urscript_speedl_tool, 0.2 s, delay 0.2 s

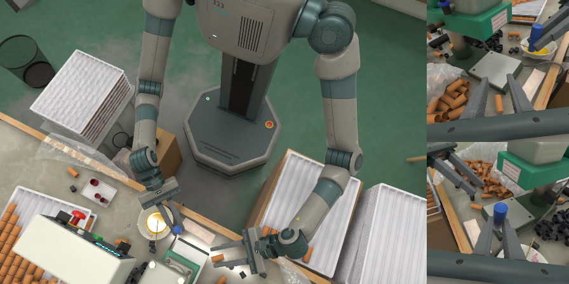R -109 1029 67, 40 51 -76, -89 2 -45, 18. L 19 1037 -19, -83 53 -16, -20 -3 98, 38. Base. Camera 1136, 1 94 34, 100 -1 0

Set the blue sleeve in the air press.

speedl(in_tool([0.003, 0.011, 0.022, -0.03, -0.04, 0.02]), a=5) # right
rq_move(231) # right
speedl(in_tool([0.000, 0.000, 0.000, 0.00, 0.00, 0.00]), a=5) # left
rq_move(179) # left
set_base([0.000, 0.000, 0.00])
